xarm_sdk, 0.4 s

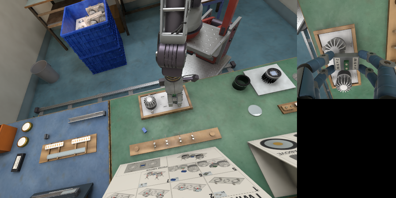R 686 218 102, 0 1 -100, 73 68 0, 51, tips 18 -34 146, 18 34 146, -18 34 147, -18 -34 146. Base. Camera 926 407 655, -25 -43 -87, -66 73 -17
arm.set_servo_cartesian([686.3, 218.1, 101.8, 180.0, -0.4, 133.2])
arm.set_gripper_position(347)
arm.move_thumb(18.3, -33.8, 146.3)
arm.move_index(18.4, 33.6, 146.5)
arm.move_middle(-18.4, 33.7, 146.5)
arm.move_ring(-18.4, -33.9, 146.2)
base.move(0.0, 0.0, 0.0)

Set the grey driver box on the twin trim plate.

arm.set_servo_cartesian([702.1, 167.9, 67.5, 180.2, 0.0, 140.6])
arm.set_gripper_position(247)
arm.move_thumb(18.3, -28.4, 145.2)
arm.move_index(18.4, 25.6, 145.1)
arm.move_middle(-18.4, 25.1, 145.1)
arm.move_ring(-18.4, -25.5, 144.8)
base.move(-0.1, 0.1, 0.0)
